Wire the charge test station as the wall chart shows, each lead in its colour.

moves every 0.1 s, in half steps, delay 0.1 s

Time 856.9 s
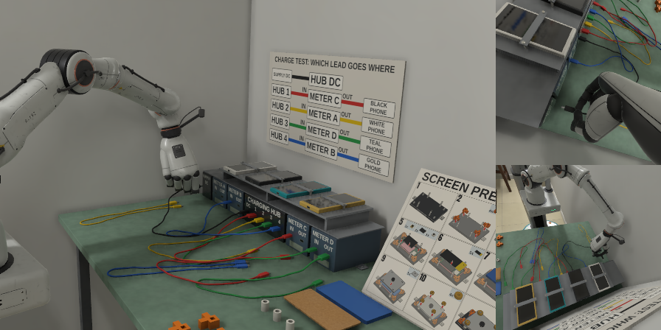C514 R457624650501585553538548421000t525557655i527573657m509564589r486561579l469559572e398525550

R514514519
R512506507
Rt502517490i503484490
Rt502516492i503486492r499501499
Rt501511494i502490494m500501499l500501499
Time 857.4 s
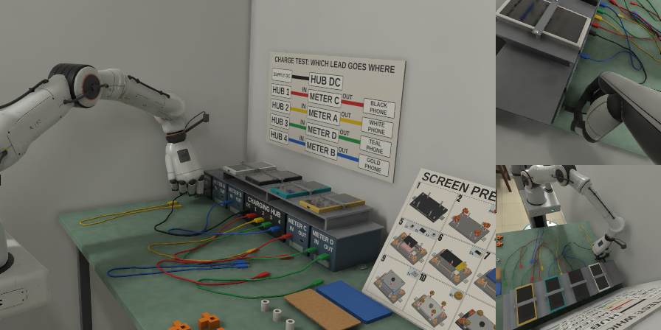C514 R459628655500584554538550422000t525557655i527573657m509564589r486561579l469559572e400533553

Rt501509495i502492495
hold
Ri501491495m500499501l501499501
R499496496
R497494497t501510495
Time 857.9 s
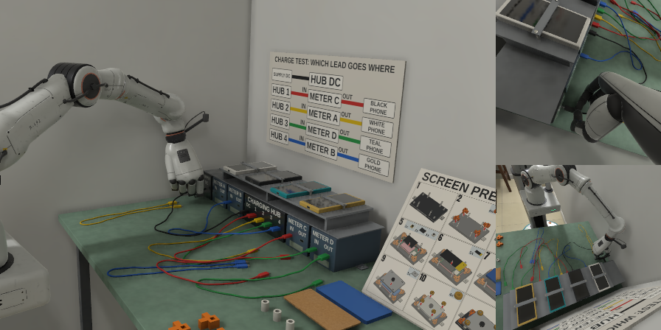C514 R459628655500584554539550422000t525556655i527574657m509565588r485561579l468560571e400532553

R497492497
R499492496
hold
hold
hold
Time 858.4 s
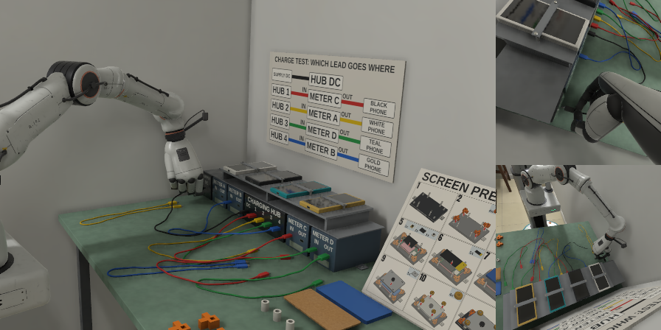C514 R459627655500584554538550422000t524556655i527574657m509564589r485561579l469559572e399531553

R501496498
R504496499
R506498500
R507498502
hold
hold
